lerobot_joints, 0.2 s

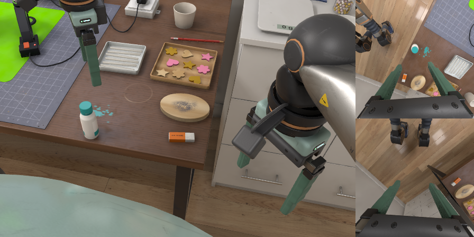R joints 120 -3 -92 68 -61 97 -107, 405 68 220, 0 0 -100, 0 100 0, 80. L joints 19 112 -3 106 115 -100 2, 309 458 201, 0 0 -100, 20 98 0, 72. Torso joints 193. Camera 139 -69 632, 41 54 -73, 83 -56 4
{"right_j1.pos": 119.5, "right_j2.pos": -3.1, "right_j3.pos": -92.2, "right_j4.pos": 68.4, "right_j5.pos": -61.1, "right_j6.pos": 97.1, "right_j7.pos": -107.2, "right_grip.pos": 100, "left_j1.pos": 19.1, "left_j2.pos": 112.4, "left_j3.pos": -2.9, "left_j4.pos": 105.5, "left_j5.pos": 115.3, "left_j6.pos": -99.9, "left_j7.pos": 2.1, "left_grip.pos": 90, "t1.pos": 192.7}

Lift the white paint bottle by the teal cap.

{"right_j1.pos": 119.5, "right_j2.pos": -3.1, "right_j3.pos": -92.2, "right_j4.pos": 68.4, "right_j5.pos": -61.1, "right_j6.pos": 97.2, "right_j7.pos": -107.2, "right_grip.pos": 100, "left_j1.pos": 32.9, "left_j2.pos": 111.9, "left_j3.pos": -18.2, "left_j4.pos": 110.3, "left_j5.pos": 113.1, "left_j6.pos": -98.3, "left_j7.pos": -19.4, "left_grip.pos": 85, "t1.pos": 192.4}
